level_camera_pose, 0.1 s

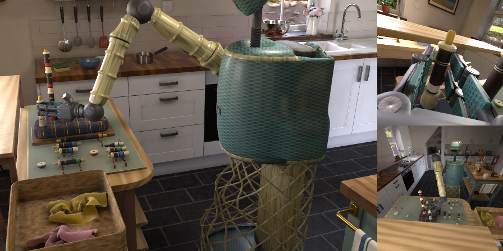R -626 582 1675, -98 1 17, 17 0 98, 28. Base. Camera 741, 0 36 93, 100 -1 0
R344646669402501517517500598028 B500500500

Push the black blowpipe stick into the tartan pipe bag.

R344646669402501517517500598032
